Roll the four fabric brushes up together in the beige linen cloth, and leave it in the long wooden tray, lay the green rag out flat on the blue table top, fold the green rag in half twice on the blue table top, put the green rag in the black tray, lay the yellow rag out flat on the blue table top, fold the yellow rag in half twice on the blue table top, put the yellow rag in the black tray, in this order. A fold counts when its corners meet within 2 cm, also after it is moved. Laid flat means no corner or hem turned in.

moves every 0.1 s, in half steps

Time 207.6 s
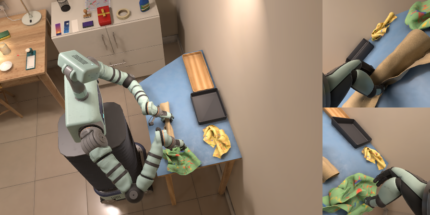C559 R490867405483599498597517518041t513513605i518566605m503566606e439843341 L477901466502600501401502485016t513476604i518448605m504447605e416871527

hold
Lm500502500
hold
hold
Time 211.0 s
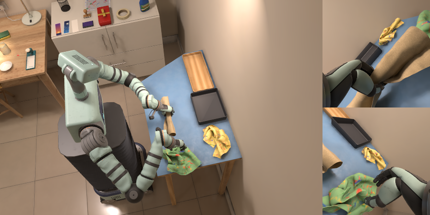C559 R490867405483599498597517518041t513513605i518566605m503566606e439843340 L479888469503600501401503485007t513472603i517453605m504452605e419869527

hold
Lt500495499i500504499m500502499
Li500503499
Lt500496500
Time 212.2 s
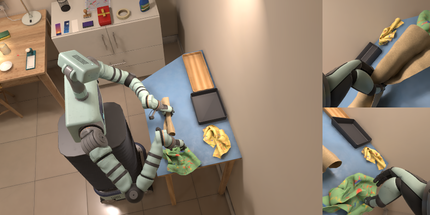C559 R490867405483599498597517518041t513513605i518566605m503566606e439843340 L479889469503600501401503485010t512474605i517452606m503452605e419869527

Li500502500
hold
hold
Li500503499m500502499
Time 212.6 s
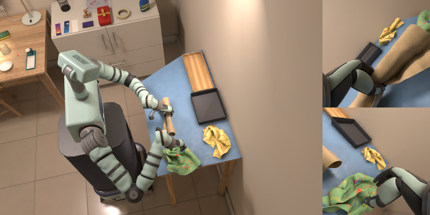C559 R490867405483599498597517518041t513513605i518566605m503566606e439843340 L479889469503600501401503485010t512475605i518451606m503453606e419869527

hold
hold
hold
hold
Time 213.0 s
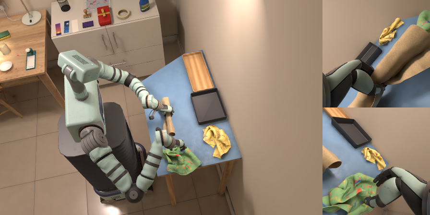C559 R490867405483599498597517518041t513513605i518566605m503566606e439843340 L479889469503600501401503485010t512475605i518452606m503453606e419869527

L503494516499500497500
L509490530499500496500
L512488543501498496500
L516486551501498496500e502482540
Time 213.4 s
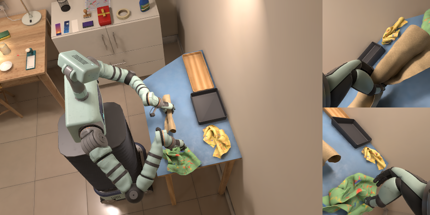C559 R490867405483599498597517518041t513513605i518566605m503566606e439843340 L481887475506600501401506485010t512475605i518452606m503453606e418868532

L521484555502500494500
L522484557502500494500
L522484557500500494500
L522486557500500494500
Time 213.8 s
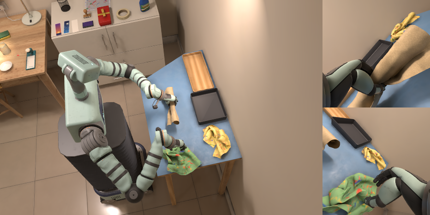C559 R490867405483599498597517518041t513513605i518566605m503566606e439843340 L486885487510600502402510485010t512475605i518452606m503453606e418864542

L522490557502500494500
L524490558502498494500
L524492556502498494500
L523494555500500494500
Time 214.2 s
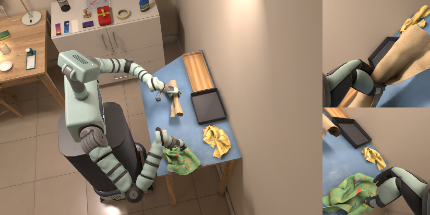C559 R490867405483599498597517518041t513513605i518566605m503566606e439843340 L491883498513599503402513484010t512475605i518452606m503453606e415860550

L524494556500500494500e489476536
L524496558502500494500
L524496558502500494500
L524496558500500494500
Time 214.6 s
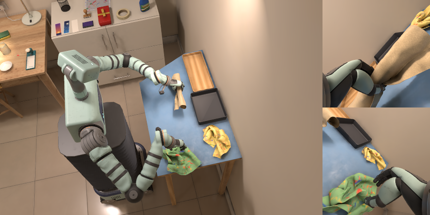C559 R490867405483599498597517518041t513513605i518566605m503566606e438843341 L497883511517598503403518484010t512475605i518452606m503453606e413855557

L526494558500500492500
L526496558502500492500
L526496558502498494500
L526496558500498494500
